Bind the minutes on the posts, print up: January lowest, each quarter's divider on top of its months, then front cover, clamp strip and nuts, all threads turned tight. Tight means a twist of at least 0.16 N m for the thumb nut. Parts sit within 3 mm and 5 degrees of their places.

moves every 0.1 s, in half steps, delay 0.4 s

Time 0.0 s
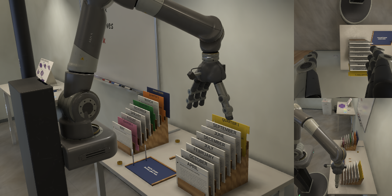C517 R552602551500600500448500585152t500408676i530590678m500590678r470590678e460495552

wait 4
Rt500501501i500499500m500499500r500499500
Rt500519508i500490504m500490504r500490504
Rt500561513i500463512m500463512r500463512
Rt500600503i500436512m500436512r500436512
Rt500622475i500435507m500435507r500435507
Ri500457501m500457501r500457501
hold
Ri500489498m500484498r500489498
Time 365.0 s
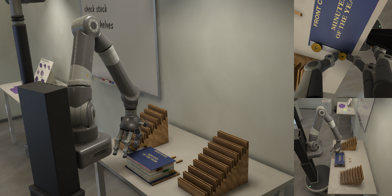C517 R468686661496600495441494419021t500475676i530595677m500519677r470599675e429531640

Rt500498500m500502500
Rt500497500m500503500
Rt500497500m500504500
R498500500t500497500
hold
Rt500499500i500515492m500503501r500512492
Ri500517491r500519488
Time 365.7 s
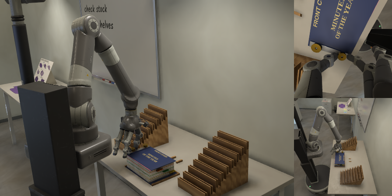C517 R469686661496600495441494420027t500472676i530595677m500522677r470599675e429531640

R500500500500494500500i500517490m500503501r500519487
R500500500500470500500i500513491r500513490
R502500500500442500500i500510492
R502500500500418500500i500509493r500508493e516494484
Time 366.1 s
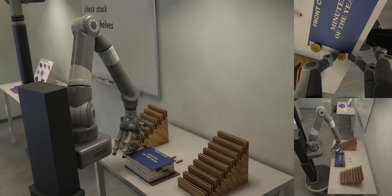C517 R468686661496600495441494419032t500470676i530602673m500525678r470605672e429531640

R500500500500402500500r500509492
R500500500500396500500i500505496r500508493
R500500500500396500500i500505496r500504496
R502500500500396500500r500502498
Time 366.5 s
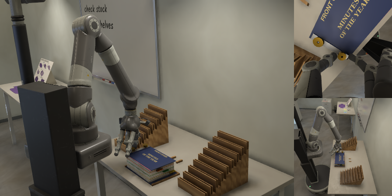C517 R469686661498600494469494405034t500470676i530618663m500527678r470617663e430530639

R502500500500398500500i500502498r500500499
R500500500500398500500i500502498r500499500
R500500500500396502500r500500501
R500500500500396502500i500503497
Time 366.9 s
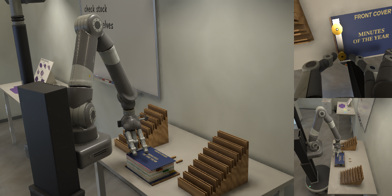C517 R469686661503600494547494412034t500470676i530623659m500527678r470625657e434529635

R502500500502396500500
R500498500502398500500
R500498500500398502500
R500500500500396502500
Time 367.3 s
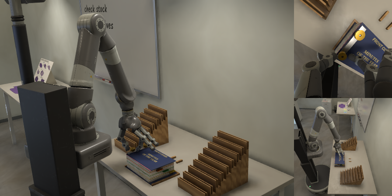C517 R469686661505600497593494464034t500470676i530622659m500527678r470624657e438528631

R500502502500396500500i500504496
R498500500500396500500
R498500500500396502500
R500500500500396502500e544506471
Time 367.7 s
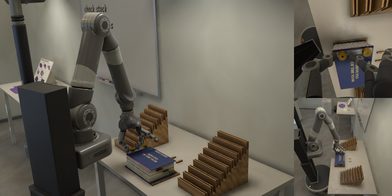C517 R469686661505600502590494543034t500470676i530622659m500527678r470624657e443527626

R500500500500396500500
R500500500502398500500
R498500500502396502500
R500500498500396502500
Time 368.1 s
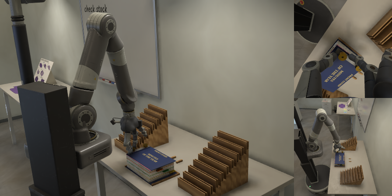C517 R469686662502600505531495595034t500470676i530622659m500527678r470624657e450527621

R500500500500396500500
R500500500500396500500
R500502498500396500500
R500502498500396500500
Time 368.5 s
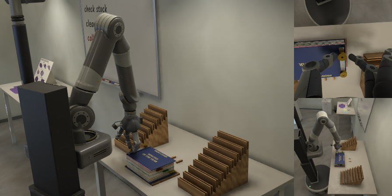C517 R468686661496600505444494583034t500470676i530622659m500527678r470624657e459529614

R500500500500400500500
R500500500500412500500
R500500500500430500500
R500500500500462500500
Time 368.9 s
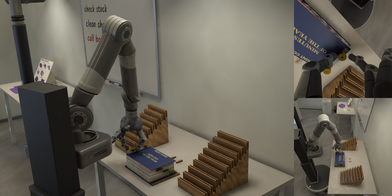C517 R468686661494600501401494516034t500470676i530622659m500527678r470624657e467532610

hold
R500500500500500500500
hold
Rt500505500i500502498m500495500
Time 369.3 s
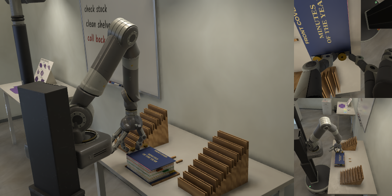C517 R468686661495600497410494456034t500470676i530622659m500527678r470624657e473535607

hold
Rt500505500m500495500
Rt500500499i500503497m500495500
Rt500503499i500503497m500496499r500499501
Rt500506498i500500499m500492497r500495505
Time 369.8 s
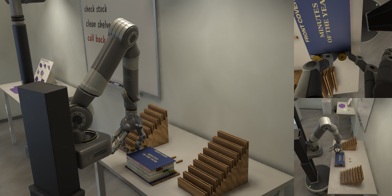C517 R468686661495600497411494455031t500471676i530622660m500526678r470624657e473536607

R498498500t500510497i500496503m500489495r500493506
Ri500493505r500493506
Rt500511497i500494504m500489496r500492506
Ri500497502r500492506
Ri500500499r500492506
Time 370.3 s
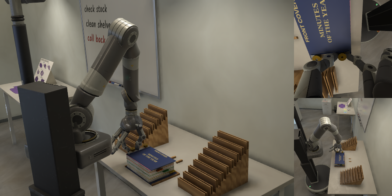C517 R468686661495600497411494455025t500472676i530620661m500521678r470624657e473536607

Rt500510497i500502499r500492505
R498498500500504500500r500492505
R498498500500528500500
R498498500500558500500r500493504
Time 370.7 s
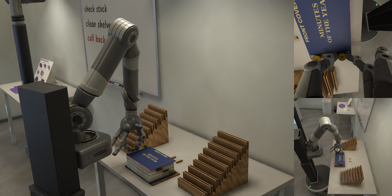C517 R468686661495600497411494455023t500474676i530607671m500520677r470614666e473536607

R498498500500582500500
R498498500500598500500
R500498500500604500500
R500498500500604500500r500498501
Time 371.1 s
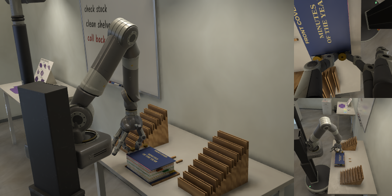C517 R468686661495600498407494464023t500474676i530607671m500520677r470605672e472535608

R500498500500606500500
R500498500500606500500
R500498500500604500500
R500498500500604500500
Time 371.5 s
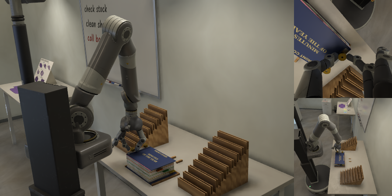C517 R468686661495600502406494533023t500474676i530608671m500520677r470600674e466532611

R500498500500604500500
R502498500500604500500
R502498500498604500500
R500498500498604500500
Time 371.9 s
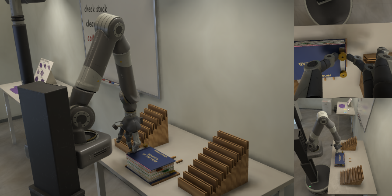C517 R468686661497600505460494592023t500474676i530608671m500521678r470599675e458529615

R500498498500604498500
R502496498500604498500
R500498498500604500500e476500517
R500498498500604500500
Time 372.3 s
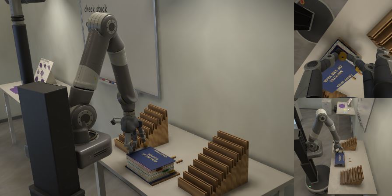C517 R469686662502600505539495592023t500475676i530608671m500521678r470599675e450528621

R500498498498604500500
R500498500498604500500
R500498498500604498500
R500498498500604498500
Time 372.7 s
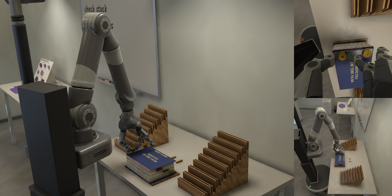C517 R469686661505600502593495535022t500475676i530608671m500520677r470599675e443527626

R500498498500604500500
R500500498500604500500
R500500498498604500500
R500498498498604500500
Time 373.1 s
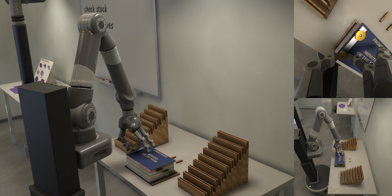C517 R469686661505600497590494457021t500475676i530608671m500519677r470599675e438528631

R500498498500604500500
R500498498500602498500e491504511
R500498498500590500500
R500500498500570500500
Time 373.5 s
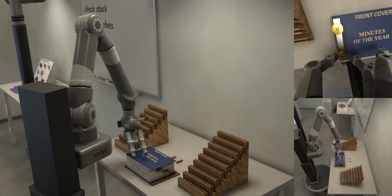C517 R469686661501600494530494405021t500475676i530608671m500519677r470599675e434529636

R500500496500538500500
hold
R500498496498500500500
hold
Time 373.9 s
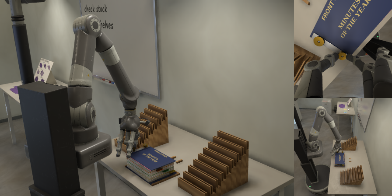C517 R468686661497600495456494410021t500475676i530608671m500519677r470599675e431530639

hold
Rt500507498m500493498r500499500
Rt500502499m500497499
Rt500499500m500501500r500501500
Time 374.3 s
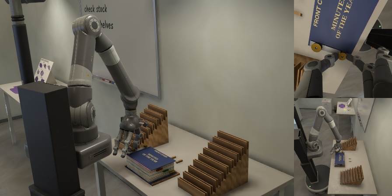C517 R468686661496600495441494420021t500475676i530608671m500519677r470599675e430530640

Rt500498500m500502500r500501500
R500500498t500497500m500503500
Rt500497500m500504500
Rt500497500
Rt500499500i500503498m500504500r500505497
Ri500508495m500503500r500514492
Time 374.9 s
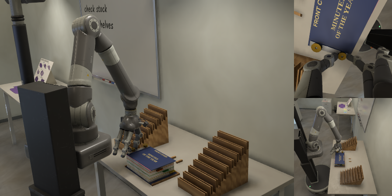C517 R468686661497600495441494419024t500473676i530608671m500520677r470599675e430530640

Ri500511492m500503501r500515491
Ri500508494r500513491
Ri500505496
R500500500502496500500i500505496m500501500r500505496
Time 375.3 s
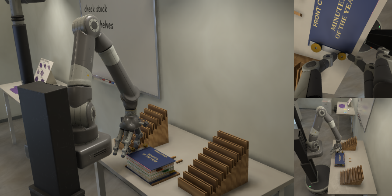C517 R468686661497600495441494419031t500470676i530608670m500524677r470600675e430530640

R500500500502472500500i500505496r500506495
R500500498500442500500i500505496
R500500498500418500500i500505496r500505496
R500500500500402500500i500504496r500505496
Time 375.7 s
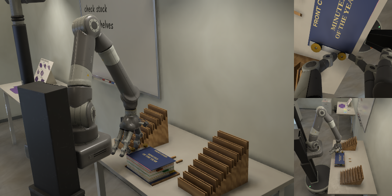C517 R468686661497600495441494419034t500470676i530617664m500527678r470614666e430530640

R500498500500396500500r500505496
R500498500500396500500i500503497r500505496
R502500500500396502500r500505495
R502500502500396502500
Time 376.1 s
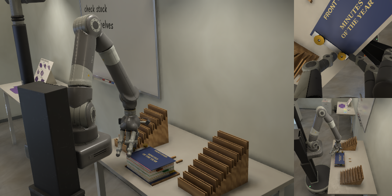C517 R469686661499600494478494403035t500470676i530622659m500528678r470616664e432530638

R502500502500398500500i500504496r500504496
R500500500500396500500i500504496r500503497
R498500500500396500500r500503497
R500500500502398500500i500503497
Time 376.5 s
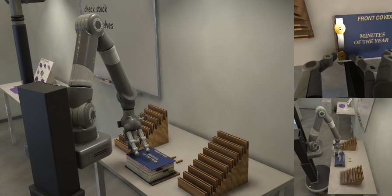C517 R469686661503600495556494417035t500470676i530622660m500528678r470621660e435528634

R500500500500396502500r500503497
R500500500500396502500r500503497
R500500502500396500500r500503497
R500500500500396500500r500507494
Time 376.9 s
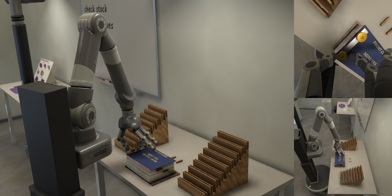C517 R469686661506600498598494484035t500470676i530622659m500528678r470620661e439527630

R500500500500396502500i500503497
R500500500500398502500
R500500500502398502500r500503497
R498500500502396500500i500503497
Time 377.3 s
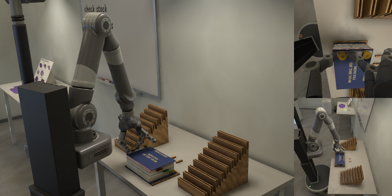C517 R469686661505600503585495552035t500470676i530621660m500528678r470618663e445527625

R500500498500396500500e542510471
R498500500500396502500
R500500500500396502500i500503497
R500500500500396500500
